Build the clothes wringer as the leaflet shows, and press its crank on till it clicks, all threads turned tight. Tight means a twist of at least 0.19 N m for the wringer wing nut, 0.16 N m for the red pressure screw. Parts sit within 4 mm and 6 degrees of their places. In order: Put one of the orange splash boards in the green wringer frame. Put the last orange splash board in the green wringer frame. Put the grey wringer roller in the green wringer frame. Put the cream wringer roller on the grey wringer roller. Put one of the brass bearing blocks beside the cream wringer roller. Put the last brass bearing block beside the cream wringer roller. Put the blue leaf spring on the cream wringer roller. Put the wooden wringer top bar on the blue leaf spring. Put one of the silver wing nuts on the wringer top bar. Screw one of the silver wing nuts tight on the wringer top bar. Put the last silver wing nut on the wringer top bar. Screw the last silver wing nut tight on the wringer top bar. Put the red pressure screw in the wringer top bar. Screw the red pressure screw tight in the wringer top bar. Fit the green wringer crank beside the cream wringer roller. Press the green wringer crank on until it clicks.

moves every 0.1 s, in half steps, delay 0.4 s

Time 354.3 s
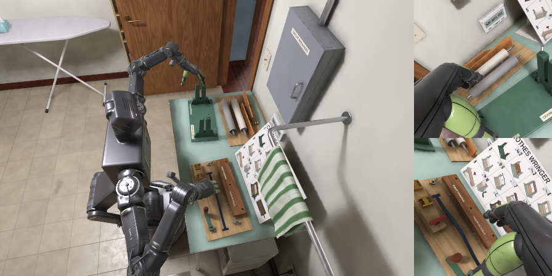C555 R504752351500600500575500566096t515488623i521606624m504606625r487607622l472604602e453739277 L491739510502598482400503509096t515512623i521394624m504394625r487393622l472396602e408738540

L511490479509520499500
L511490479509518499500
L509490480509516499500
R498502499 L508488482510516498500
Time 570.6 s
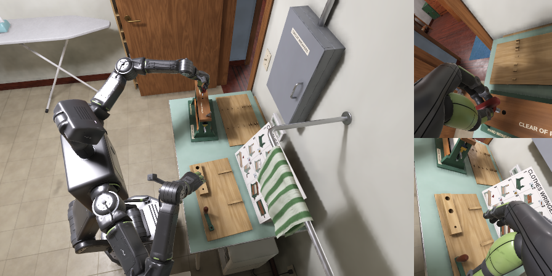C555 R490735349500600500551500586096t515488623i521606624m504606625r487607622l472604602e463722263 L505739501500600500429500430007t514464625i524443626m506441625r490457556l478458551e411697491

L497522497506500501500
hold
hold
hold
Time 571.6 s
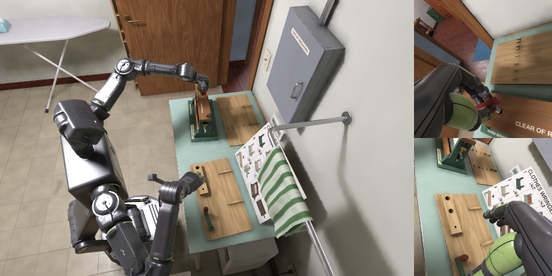C555 R490735349500600500551500586096t515488623i521606624m504606625r487607622l472604602e463722263 L506743500500600504429503430007t514464625i524443626m506441625r490457556l478458551e411698491

L498518499
L496518498
L496518498
L498512499
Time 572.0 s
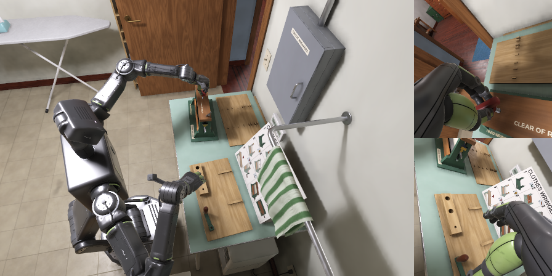C555 R490735349500600500551500586096t515488623i521606624m504606625r487607622l472604602e463722263 L505746500500600504429503430007t514464625i524443626m506441625r490457556l478458551e411700492

hold
hold
L498502499500538500500t502481493i498512496
L496502498500578500500e461522529
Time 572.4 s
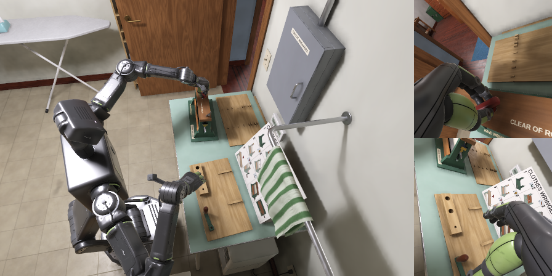C555 R490735349500600500551500586096t515488623i521606624m504606625r487607622l472604602e463722263 L505749500500600504429503430007t514464625i524443626m506441625r490457556l478458551e411701492

L496502498500590500500
L498502499500584500500t502484495i498510497m500507497
L498502499500558500500t501493498i499504499m500503499
Lt500501500i500499500m500499500
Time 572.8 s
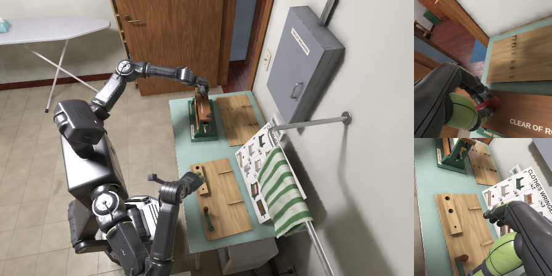C555 R490735349500600500551500586096t515488623i521606624m504606625r487607622l472604602e463722263 L506750500500600504422502438007t514464625i524443626m506441625r490457556l478458551e409702494

Lt500502500i500497500m500497500
Lt500504500i500495500m500495500
Lt500513499i501484499m500486500r500501504l500502503
Lt501518499i499482499m500485500l500501503
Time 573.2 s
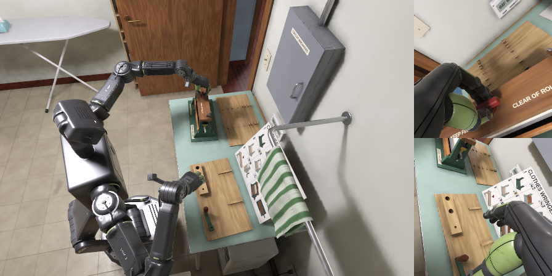C555 R490735349500600500551500586096t515488623i521606624m504606625r487607622l472604602e463722263 L506750500502600503401502487007t514464625i524443626m506441625r490457556l478458551e405709498

Lt501513500i499487499r500502507l500501503
Li499495500r500501504l501502504
Lt500501500r500500504
Lr500500502l501501503
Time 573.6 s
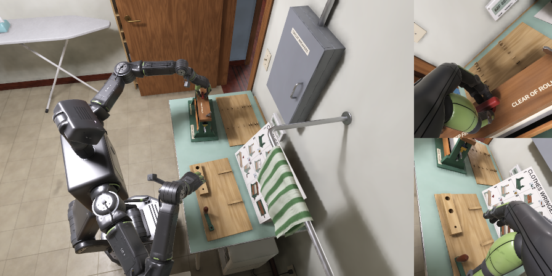C555 R490735349500600500551500586096t515488623i521606624m504606625r487607622l472604602e463722263 L506750500502600503400502492020t514471625i525436626m506434625r490458556l478458551e405709498

Lr500500502
Lr500500502l500500502
hold
hold
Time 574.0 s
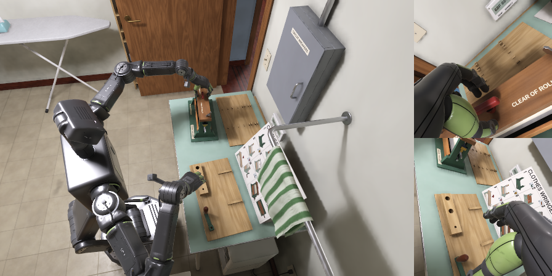C555 R490735349500600500551500586096t515488623i521606624m504606625r487607622l472604602e463722263 L506750500502600503400502492045t515483625i524423626m506424625r490459562l478461556e405709498

L505496513
L515494526r500501500l501500501
L523498527500502500500
L529500523
L534500512
L536500498t500498500
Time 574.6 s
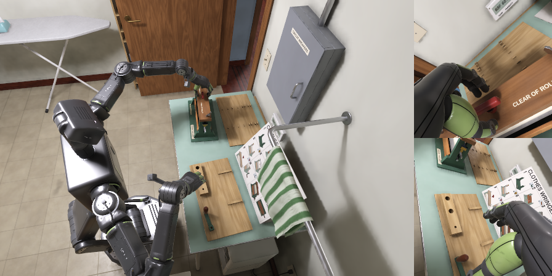C555 R490735349500600500551500586096t515488623i521606624m504606625r487607622l472604602e463722263 L506750500502600503400502491044t515483624i524423626m506424625r490459566l478461559e405709498

L531500483t500496500e529494478
L524502473t501495500e520490483
L510500465t502494500
L499500461
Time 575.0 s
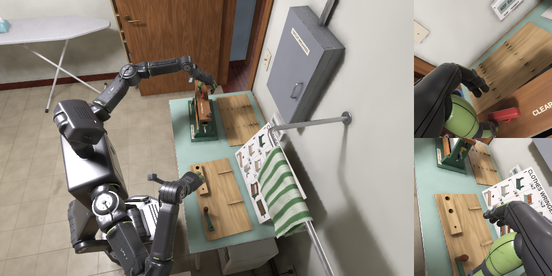C555 R490735349500600500551500586096t515488623i521606624m504606625r487607622l472604602e463722263 L512749506502600503400502492047t515486624i524423626m506424625r490460566l479461560e413710494

L483500462t505497500
L471502470t505501500
L462502486
L461502501t503505501
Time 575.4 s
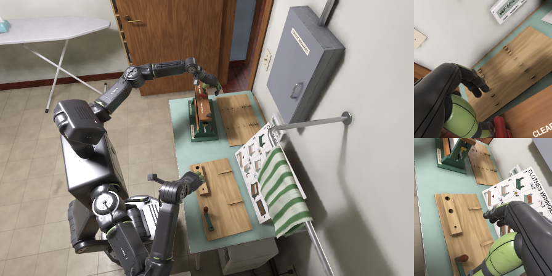C555 R490735349500600500551500586096t515488623i521606624m504606625r487607622l472604602e463722263 L518749502502600503400502492044t511483624i524423626m506424625r490460566l479461560e418709490

L464504517t501506501
L471504527t499507501
L483502534t497506500
L497502538t496505500
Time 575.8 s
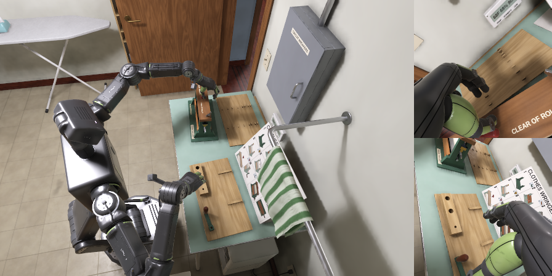C555 R490735349500600500551500586096t515488623i521606624m504606625r487607622l472604602e463722263 L513749496502600503400502492039t517477624i524423626m506424625r490460566l479461560e412708494

L512502533
L524502525t495500500
L532500511t495498499
L536502498t496496499
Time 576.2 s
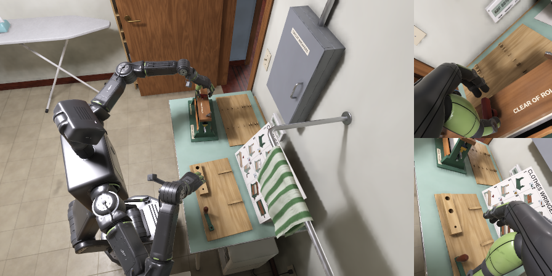C555 R490735349500600500551500586096t515488623i521606624m504606625r487607622l472604602e463722263 L508749501502600503400502492044t519483625i524423626m506424625r490460566l479461560e407709497

L531500483t498495499
L524500473t500493500e520490483
L512500466t502493500
L499500461t504493500
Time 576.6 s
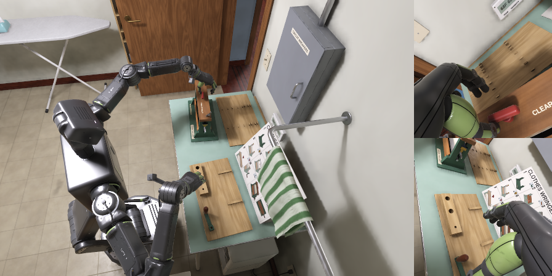C555 R490735349500600500551500586096t515488623i521606624m504606625r487607622l472604602e463722263 L512750506502600503400502492050t515488625i524423626m506424625r490460566l479461560e413710494

L484500461t506495500
L471502470t506499500
L462502486t506503501
L461502501t504505501
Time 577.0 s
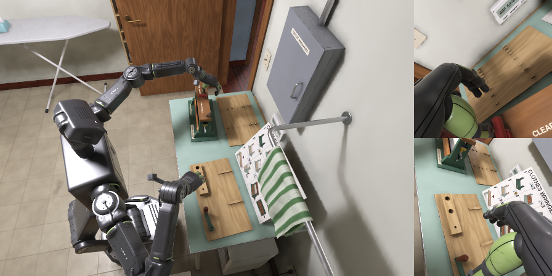C555 R490735349500600500551500586096t515488623i521606624m504606625r487607622l472604602e463722263 L517750503502600503400502492047t510485624i524423626m506424625r490460566l479461560e418709491

L463504515t502506501
L472504525t499507501
L483502534t498507501
L497502538t496505500
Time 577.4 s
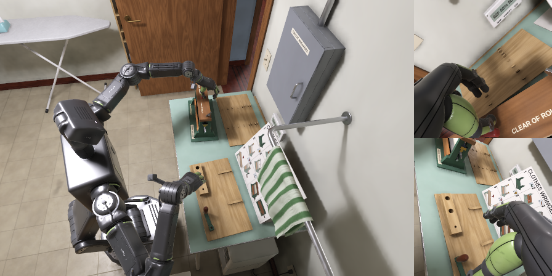C555 R490735349500600500551500586096t515488623i521606624m504606625r487607622l472604602e463722263 L513749496502600503400502492038t516476623i524423626m506424625r490460566l479461560e412708494

L512502533t495503500
L524502525
L531500513t495499500
L535500500t496496499
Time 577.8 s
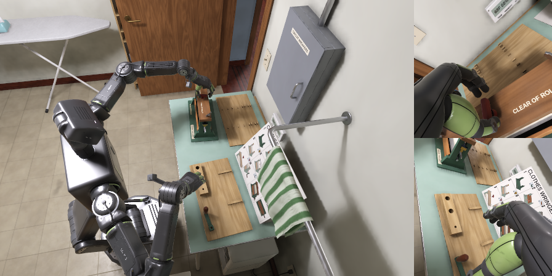C555 R490735349500600500551500586096t515488623i521606624m504606625r487607622l472604602e463722263 L508750500502600503400502492044t519482625i524423626m506424625r490460566l479461560e407708497

L532500485
L524500473t500493499
L513500464e506488492
L500500459t504494500
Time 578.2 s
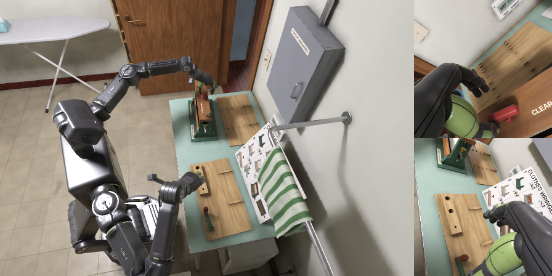C555 R490735349500600500551500586096t515488623i521606624m504606625r487607622l472604602e463722263 L512750506502600503400502492050t515488625i524423626m506424625r490460566l479461560e413710494

L486500461t506495500
L471504470t506499501
L462504486t506502501
L459502500t504504501
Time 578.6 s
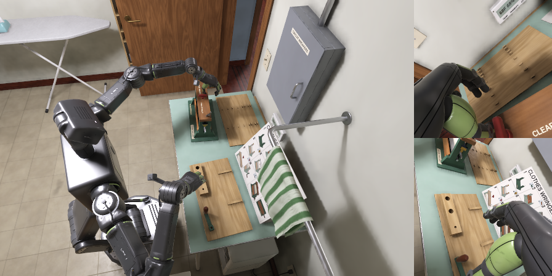C555 R490735349500600500551500586096t515488623i521606624m504606625r487607622l472604602e463722263 L518750502502600503400502492046t510484624i524423626m506424625r490460566l479461560e418710491

L463502515t502506501
L472504525t500506501
L483502534t498507501
L495502537t496505500
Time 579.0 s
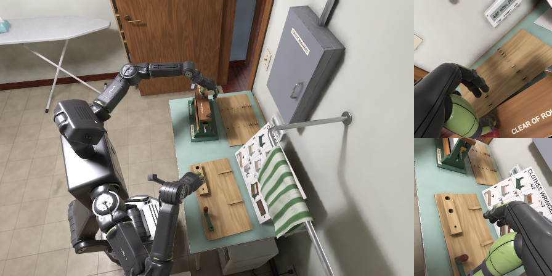C555 R490735349500600500551500586096t515488623i521606624m504606625r487607622l472604602e463722263 L513750496502600503400502492038t516477624i524423626m506424625r490460566l479461560e412708494

L510502533t495504500
L523502527t494501499
L533502514t495499499
L535502500t496496499
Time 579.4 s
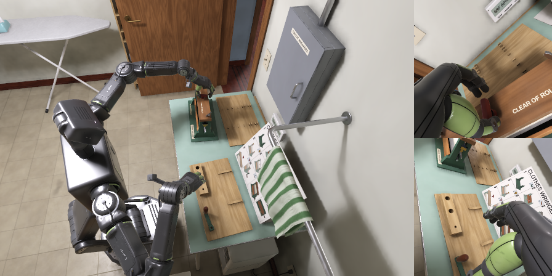C555 R490735349500600500551500586096t515488623i521606624m504606625r487607622l472604602e463722263 L508750500502600503400502492043t520482625i524423626m506424625r490460566l479461560e407708497

L533500484t498495500e530494476
L526500474t499493500
L513500464t501493500
L499500461t504493500
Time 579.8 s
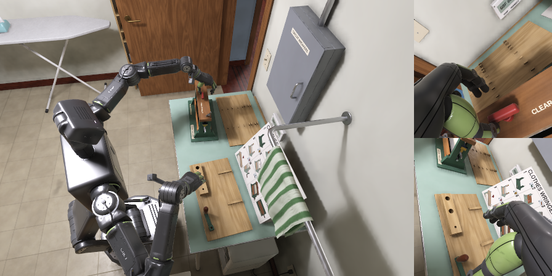C555 R490735349500600500551500586096t515488623i521606624m504606625r487607622l472604602e463722263 L512750506502600503400502492050t515488624i524423626m506424625r490460566l479461560e412710494

L485500463t506495500
L473502471t507499501
L463502484t506503501
L460502498t504505501
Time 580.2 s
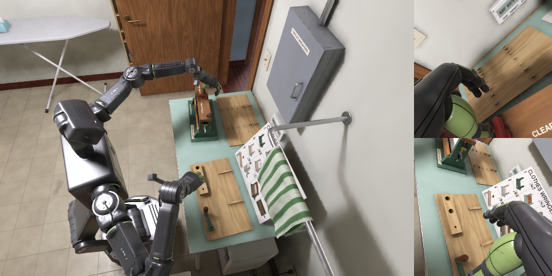C555 R490735349500600500551500586096t515488623i521606624m504606625r487607622l472604602e463722263 L518750502502600503400502492046t509484624i524423626m506424625r490460566l479461560e418709491

L461504514t502506501
L469504526t500507500
L483502534t498507500
L495502537t497505500
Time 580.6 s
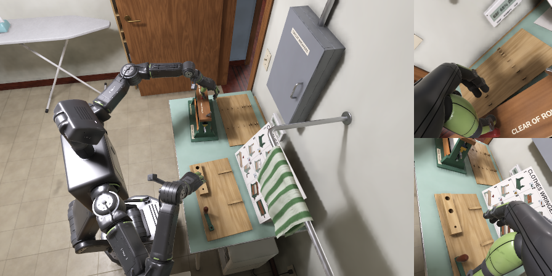C555 R490735349500600500551500586096t515488623i521606624m504606625r487607622l472604602e463722263 L514750496502600503400502493038t516476624i524423626m506424625r490460566l479461560e412708494

L505502530t496503500
L510502524t493501500e512498492
L507502518t490498500
Lt488495500
